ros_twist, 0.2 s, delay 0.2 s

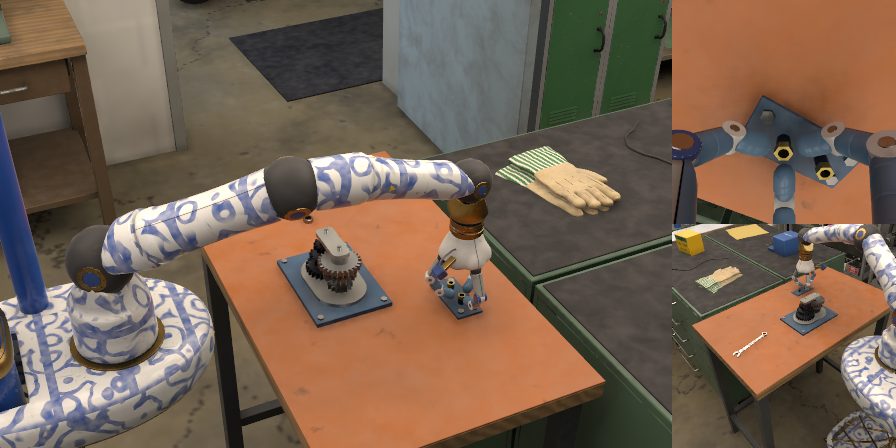R 664 -119 18, 0 0 -100, -2 100 0, 24, tips 0 -21 133, 17 10 133, -17 10 133. Base. Camera -28 -1233 1078, 31 76 -57, 92 -39 -2

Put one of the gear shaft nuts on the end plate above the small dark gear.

twist: {linear: {x: 0.000, y: 0.000, z: 0.000}, angular: {x: 0.00, y: 0.00, z: 0.00}}
gripper: {position: 0.010}
thumb: {thumb_x: 0.000, thumb_y: 0.011, thumb_z: 0.000}
index: {index_x: -0.013, index_y: -0.007, index_z: 0.000}
middle: {middle_x: 0.011, middle_y: -0.005, middle_z: 0.000}
cmd_vel: {linear: {x: 0.000, y: 0.000}, angular: {z: 0.00}}
